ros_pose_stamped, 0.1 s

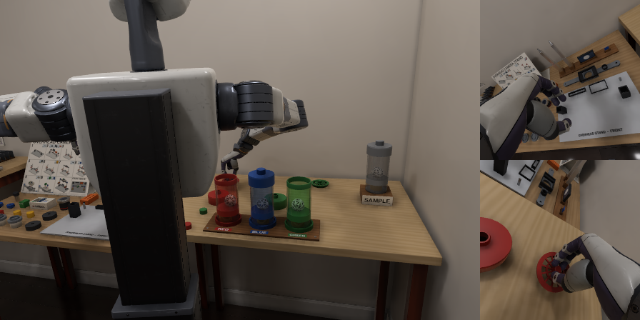R 675 -146 875, 0 -1 -100, 48 88 0, 7, tips 15 37 124, 24 58 125, 6 60 125, -9 40 61, -21 39 55. L 467 390 1093, 1 0 -100, -100 0 -1, 32, tips 15 -24 124, 24 -70 125, 6 -70 125, -10 -40 66, -22 -39 60. Base. Camera -709 -190 1391, 95 0 -30, -2 -100 -5
right_pose: {position: {x: 0.6751, y: -0.1459, z: 0.8751}, orientation: {x: 0.248, y: 0.969, z: -0.003, w: 0.001}}
right_gripper: {position: 0.0070}
right_thumb: {thumb_x: 0.0154, thumb_y: 0.0370, thumb_z: 0.1240}
right_index: {index_x: 0.0240, index_y: 0.0579, index_z: 0.1251}
right_middle: {middle_x: 0.0062, middle_y: 0.0601, middle_z: 0.1247}
right_ring: {ring_x: -0.0095, ring_y: 0.0398, ring_z: 0.0610}
right_little: {little_x: -0.0208, little_y: 0.0393, little_z: 0.0551}
left_pose: {position: {x: 0.4673, y: 0.3902, z: 1.0928}, orientation: {x: -0.706, y: 0.708, z: -0.004, w: 0.004}}
left_gripper: {position: 0.0316}
left_thumb: {thumb_x: 0.0148, thumb_y: -0.0235, thumb_z: 0.1240}
left_index: {index_x: 0.0237, index_y: -0.0700, index_z: 0.1254}
left_middle: {middle_x: 0.0062, middle_y: -0.0702, middle_z: 0.1253}
left_ring: {ring_x: -0.0103, ring_y: -0.0400, ring_z: 0.0658}
left_little: {little_x: -0.0218, little_y: -0.0387, little_z: 0.0598}
base: {forward: 0.0000, left: 0.0000, turn_left: 0.000}

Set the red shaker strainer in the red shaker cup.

right_pose: {position: {x: 0.6485, y: -0.1452, z: 0.9261}, orientation: {x: 0.218, y: 0.976, z: -0.003, w: 0.001}}
right_gripper: {position: 0.0000}
right_thumb: {thumb_x: 0.0167, thumb_y: 0.0484, thumb_z: 0.1198}
right_index: {index_x: 0.0228, index_y: 0.0523, index_z: 0.1232}
right_middle: {middle_x: 0.0062, middle_y: 0.0546, middle_z: 0.1222}
right_ring: {ring_x: -0.0095, ring_y: 0.0399, ring_z: 0.0589}
right_little: {little_x: -0.0207, little_y: 0.0393, little_z: 0.0536}
left_pose: {position: {x: 0.4668, y: 0.3900, z: 1.0931}, orientation: {x: -0.706, y: 0.708, z: -0.004, w: 0.004}}
left_gripper: {position: 0.0314}
left_thumb: {thumb_x: 0.0150, thumb_y: -0.0239, thumb_z: 0.1240}
left_index: {index_x: 0.0237, index_y: -0.0704, index_z: 0.1250}
left_middle: {middle_x: 0.0061, middle_y: -0.0709, middle_z: 0.1253}
left_ring: {ring_x: -0.0104, ring_y: -0.0399, ring_z: 0.0657}
left_little: {little_x: -0.0215, little_y: -0.0387, little_z: 0.0599}
